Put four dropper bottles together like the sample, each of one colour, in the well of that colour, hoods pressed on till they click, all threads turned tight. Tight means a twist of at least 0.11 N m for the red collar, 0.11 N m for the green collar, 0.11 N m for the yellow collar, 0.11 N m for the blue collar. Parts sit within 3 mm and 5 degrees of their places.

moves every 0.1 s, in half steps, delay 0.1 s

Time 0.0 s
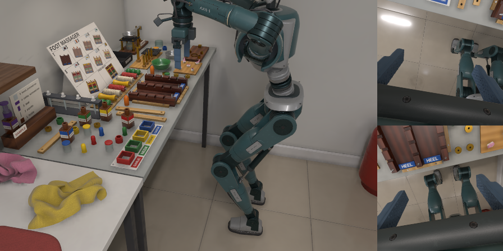C533 R495619639500600500525499597110e536576701 L497615537500600500526500596110e557574494

hold
R500494500 L500494500
R500482500e500482500 L500480500e500482500
R500464500e500464500 L500464500e500464500
R500452500e500454500 L500454500e500454500
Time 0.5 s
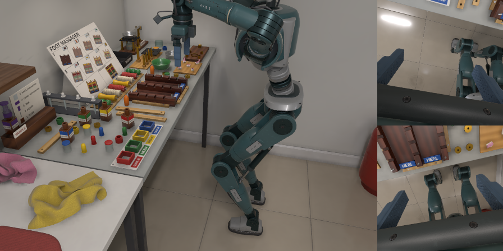C533 R495615639500600500525499597110e536572701 L497611537500600500526500596110e557570494

R500450500e501454498 L500450500e500454503
R500456500e501458498 L500456500e502458501
R500464500e500462500 L500464500e500462500
R500476500e497468503 L500476500e498468496
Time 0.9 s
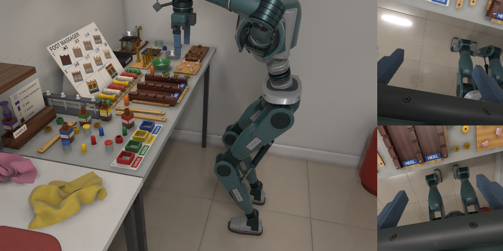C533 R495605639500600500525499597110e536563700 L497601537500600500526500596110e557560494

R500490500 L500490500
hold
hold
hold
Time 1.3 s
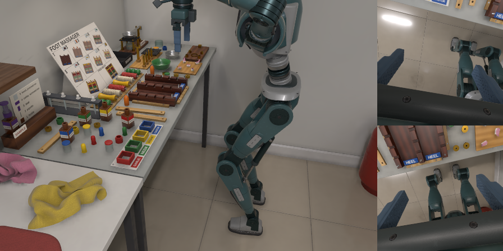C533 R495604639500600500525499597110e536561701 L497600537500600500526500596110e557558494

hold
B500500501
B502501506
B505502514
B508504523
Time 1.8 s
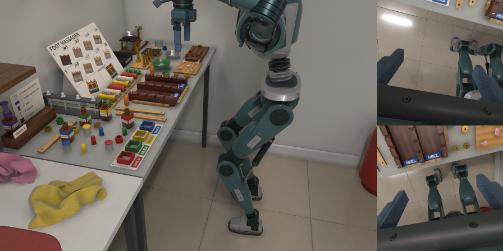C533 R495604638500600500524500597110e533561700 L498600536500600500525500597110e558558493

B510505531
B513506539
B515507546
B517509553
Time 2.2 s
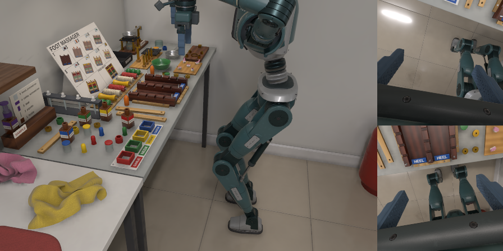C533 R487604627500600500514500599110e518561691 L501600525500600500515500599110e566558488

B519510560
B521511565
B522511570
B524512574
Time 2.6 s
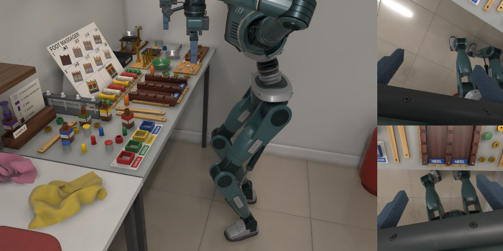C533 R477604604500600501496499600110e495561672 L509600507500600500497500600110e581558482

B525513578
B526514580
B526514582
B526514583
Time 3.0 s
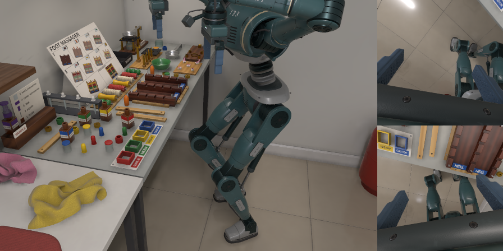C533 R470604573500600501472499596110e472561643 L524600486500600500473500596110e601558479

B526514583
B526514582
B525514580
B525513577
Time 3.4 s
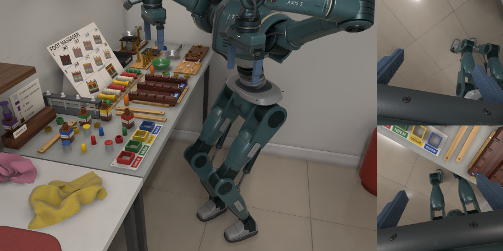C533 R472604540500600501450499586110e456561608 L546600469500600500450500587110e621558481

B524512574
B522512570
B520511564
B519510558
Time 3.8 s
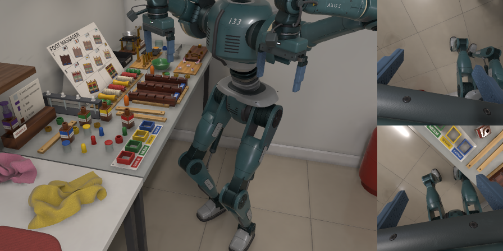C533 R480604512500600501432499573110e450561575 L567600458500600500433500574110e638558486

B517508552
B515507546
B512506538
B510505530
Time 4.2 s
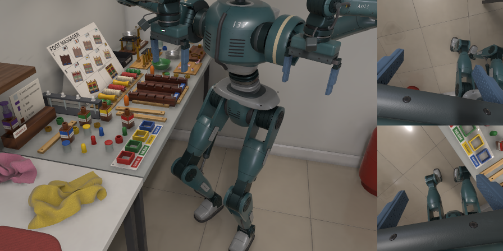C533 R489604493500600501422499562110e449561553 L583600454500600500422500563110e648558492

B507503522
B504502514
hold
hold
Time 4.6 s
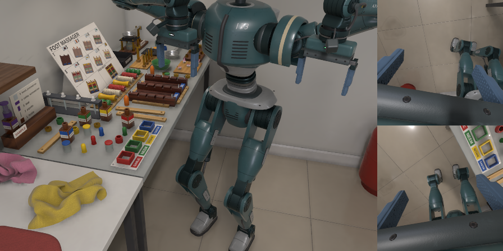C533 R493604487500600501418499557110e450561546 L590600453500600500419500558110e651558494

hold
hold
hold
hold
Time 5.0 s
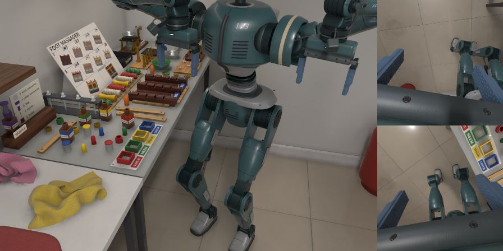C533 R493604487500600501418499558110e450561547 L590600453500600500419500558110e651558494

R492506507500506500460
R486512514500512500460
R470524527500522500460
R457536540500532500460
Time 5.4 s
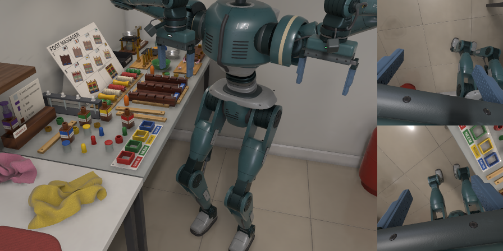C533 R490607490500600501424499565086e446561550 L590600453500600500419500558110e651558494

R447544550500542500466
R442550556500546500500
R438552558500548500500e451516574
R437552560500550500500
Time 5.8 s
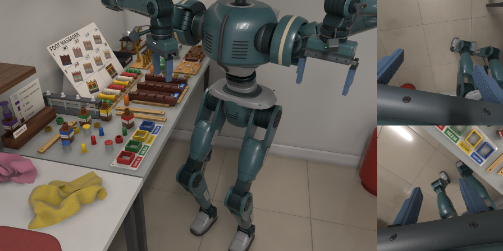C533 R477617502500600500449500586052e435565563 L590600453500600500419500558110e651558494

R438550561500550500500
R438552558500548500500
R438552558500548500500
R438552558501548498500
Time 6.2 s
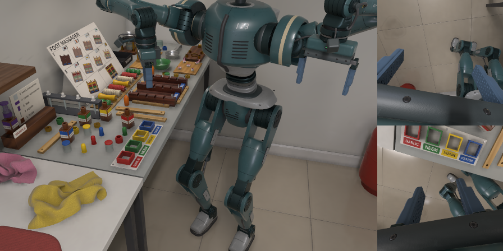C533 R464628514500600500484500599052e427572580 L590600453500600500419500558110e651558494

R445546553501544498500
R454540545502538501500e489520558
R467528532502526501500e495510542
R479516519500516500500
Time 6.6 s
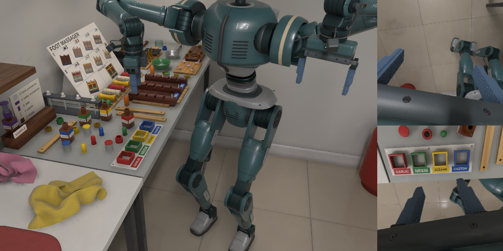C533 R454637524500600500512500599052e424577593 L590600453500600500419500558110e651558494

R491508508
hold
hold
hold
R492504507
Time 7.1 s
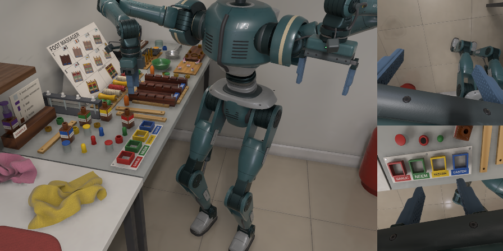C533 R453638525500600500515500599052e424578594 L590600453500600500419500558110e651558494

R482514516500502500500
R467528532500506500500
R451540545500506500500
R439548556502506501500
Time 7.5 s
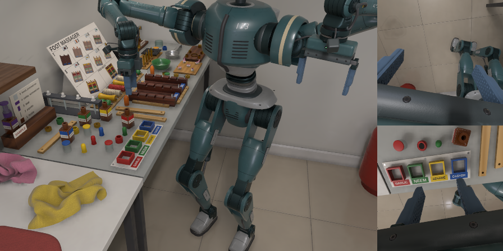C533 R447642530500600500518500598052e423582603 L590600453500600500419500558110e651558494

R433554561502508501500
R432556563500510500500
R432556563500508500500
R432554563502508501500
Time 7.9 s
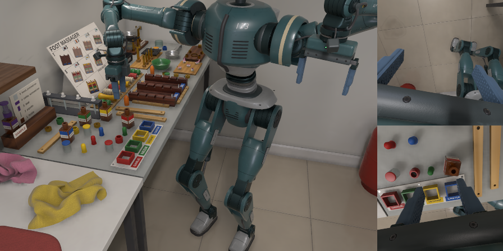C533 R433654543500600500523500597052e426590619 L590600453500600500419500558110e651558494

R434554563502508501500
R438550558499508502500
R446544551499506502500
R460532537502504501500
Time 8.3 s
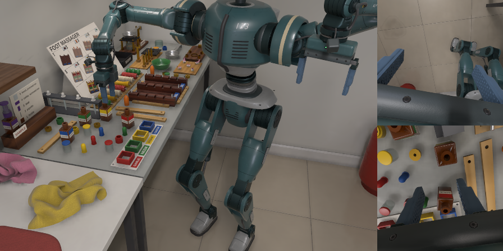C533 R419665556500600500529500596052e430595629 L590600453500600500419500558110e651558494

R475520521502504501500
R488508508
R497502503
hold
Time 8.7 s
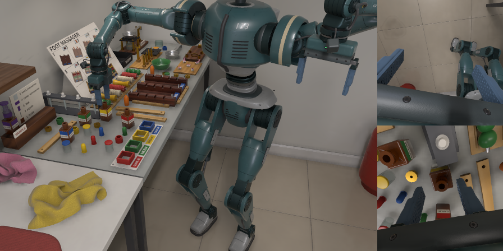C533 R414669560500600501531499595052e430596631 L590600453500600500419500558110e651558494

hold
R502514501500496500500
R503528503500492500500
R502544501
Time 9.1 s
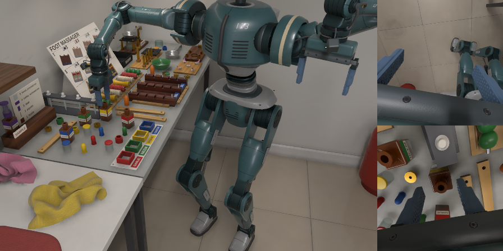C533 R415672561500600501528499596052e430596630 L590600453500600500419500558110e651558494

R501552498500498500500
R500540500
R500518500
R500504500
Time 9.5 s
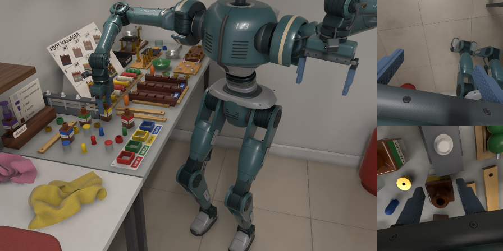C533 R415680560500600501527499596052e429597628 L590600453500600500419500558110e651558494

hold
hold
R500500500500500500478
hold
hold
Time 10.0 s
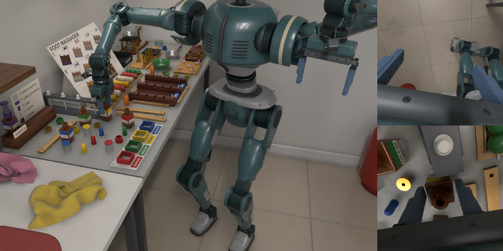C533 R415680560500600501527499596039e429597628 L590600453500600500419500558110e651558494

hold
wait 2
R500494500500500500490
R500480500
R500456500
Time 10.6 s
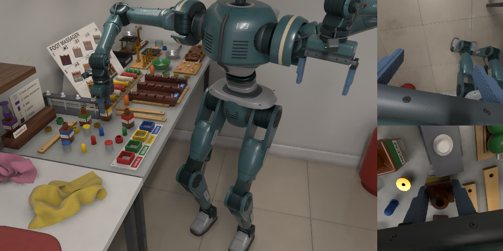C533 R415679561500600501527499596037e429597629 L590600453500600500419500558110e651558494

R500430500
R501418498
R505422497
R521438481500498500500
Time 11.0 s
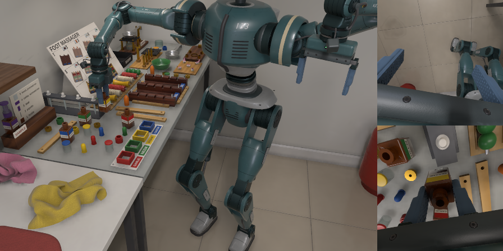C533 R415664560500600501527499596037e431596632 L590600453500600500419500558110e651558494

R544458458e485482470 Le498500499
R563478438e476472447
R575492429
R580500426
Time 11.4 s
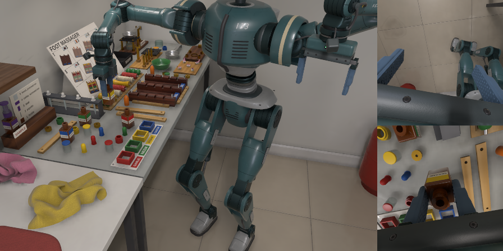C533 R426657550499600501526499596037e427591622 L590600453500600500419500558110e651558494

R583500423
R583500423
R583500423500498497500
R576508428e493484400
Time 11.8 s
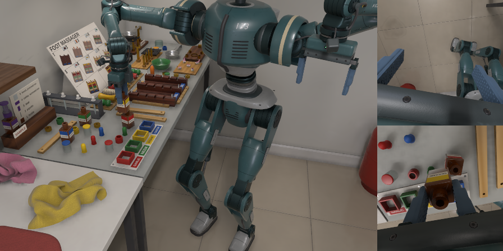C533 R443657534499600501526499596037e422587601 L590600453500600500419500558110e651558494

R567520439e500488408
R548536456
R522554479
R505558494
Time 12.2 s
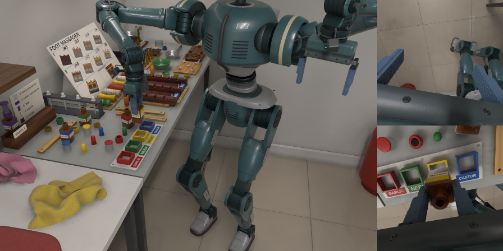C533 R456663523500600501526499597037e423587585 L590600453500600500419500558110e651558494

R500544500
R500526500
hold
hold
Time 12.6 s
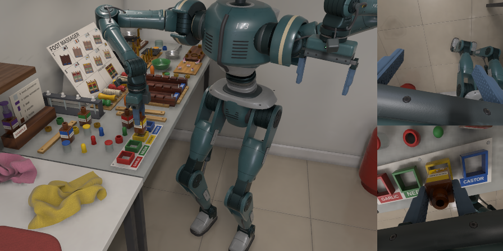C533 R456671522500600501526499597037e423590584 L590600453500600500419500558110e651558494

hold
hold
R497504500
R494512501499498502500
R496530502
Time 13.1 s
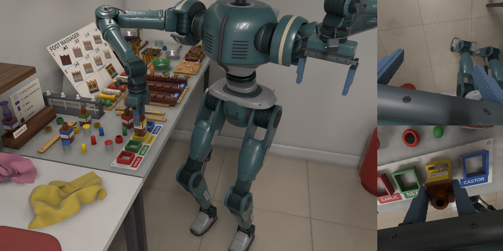C533 R456672522500600501526499597037e423591584 L590600453500600500419500558110e651558494

R499542502500500500500
R500534500
R498518499
hold
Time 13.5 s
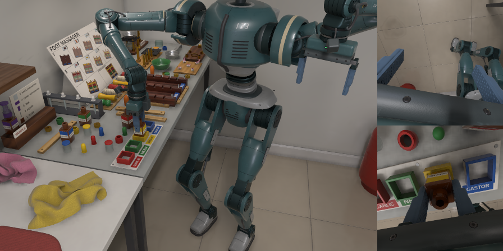C533 R456679523500600501525499597037e423594583 L590600453500600500419500558110e651558494

R498502499
hold
hold
R500500500
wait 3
R500500500500500500511
hold
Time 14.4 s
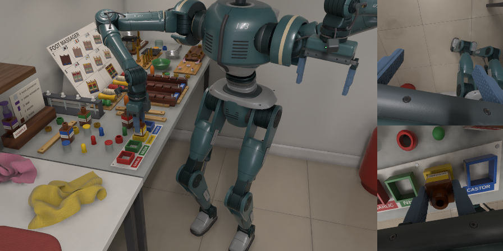C533 R456679523500600501525499597037e423594583 L590600453500600500419500558110e651558494

hold
hold
R500496500
R500484500
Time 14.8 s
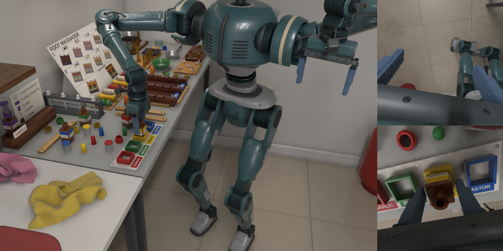C533 R456679523500600501525499597048e423594583 L590600453500600500419500558110e651558494

R493470502
R481458508
R462458518500500500504
R431472532
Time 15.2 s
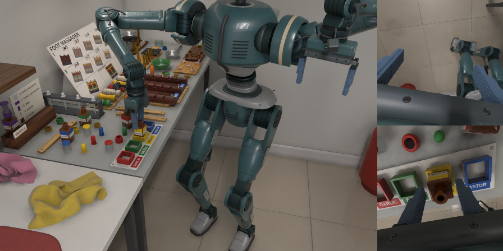C533 R453672524499600500525500597048e422591589 L590600453500600500419500558110e651558494

R408488541
R398498547
R397500548e506504566
R397500548e507502555
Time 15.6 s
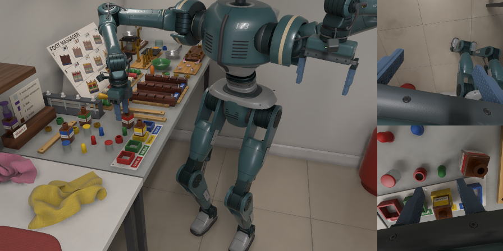C533 R433669533500600500525500597052e422591605 L590600453500600500419500558110e651558494

R398500547e508504547
R398502547e508504537
R400502545
R405500542
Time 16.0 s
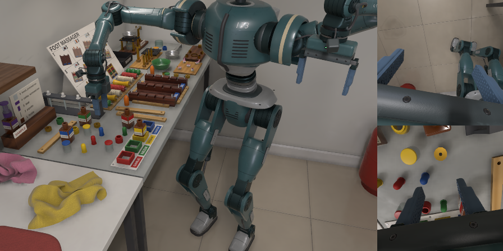C533 R411669543500600501525499597052e424592613 L590600453500600500419500558110e651558494

R420500536
R446500526
R470500515
R488500506
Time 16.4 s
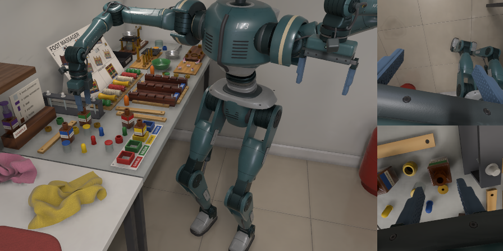C533 R396669549500600501525499597052e424593615 L590600453500600500419500558110e651558494

hold
hold
R500512500
R500528500500502500500
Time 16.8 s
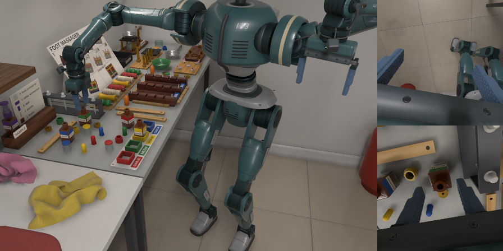C533 R395669550500600501525499597052e424593615 L590600453500600500419500558110e651558494

R500546500
R500552500
R501538498
R500518500
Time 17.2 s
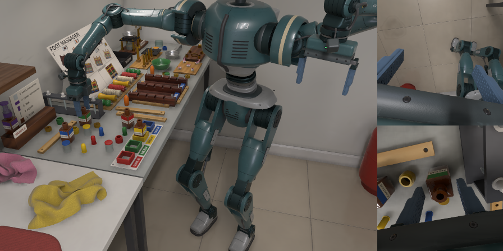C533 R395679550500600501526499597052e424596612 L590600453500600500419500558110e651558494

R500506500
hold
hold
R500500500500500500478
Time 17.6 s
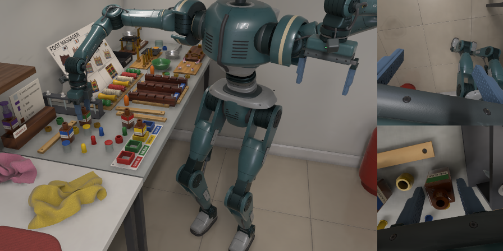C533 R395680550500600501526499597052e424596612 L590600453500600500419500558110e651558494

hold
hold
hold
hold
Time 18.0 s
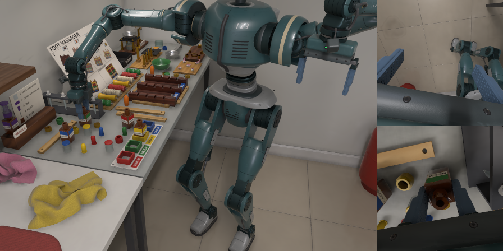C533 R395680550500600501526499597037e424596612 L590600453500600500419500558110e651558494

hold
R500498500
R500488500500500500490
R500472500
R500446500
R501426498
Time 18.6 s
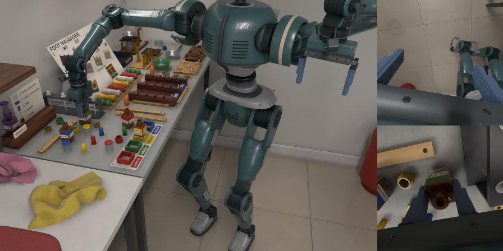C533 R395676550500600501526499597037e424595614 L590600453500600500419500558110e651558494

R509424492e504476508
R522436482e502478501
R546458462
R567480446
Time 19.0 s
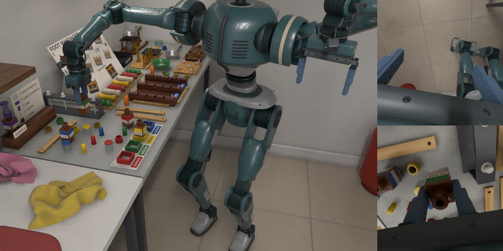C533 R399661547500600500526500597037e424591615 L590600453500600500419500558110e651558494

R578500434
R582512433
R584518434
R581520434e493492435
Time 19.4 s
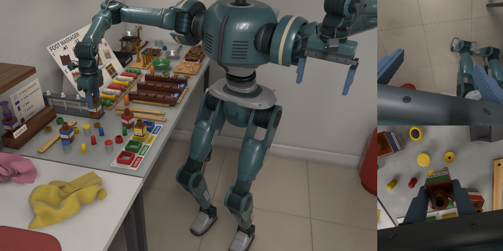C533 R416662533500600501526499597037e422590604 L590600453500600500419500558110e651558494

R581522434e496492425
R581522434
R583522435500498500500
R581520434
